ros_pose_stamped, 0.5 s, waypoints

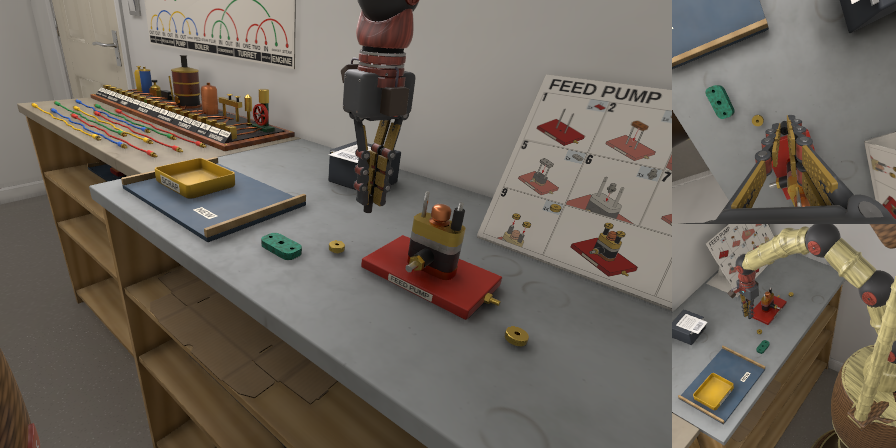R 658 173 951, 1 0 -100, 100 5 1, 10. Camera 312 -327 1194, 45 77 -45, 88 -48 6
pose: {position: {x: 0.6580, y: 0.1729, z: 0.9513}, orientation: {x: 0.689, y: 0.724, z: 0.003, w: 0.001}}
gripper: {position: 0.0101}

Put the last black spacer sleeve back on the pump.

pose: {position: {x: 0.6783, y: 0.0836, z: 1.0339}, orientation: {x: 0.452, y: 0.892, z: -0.001, w: 0.001}}
gripper: {position: 0.0002}
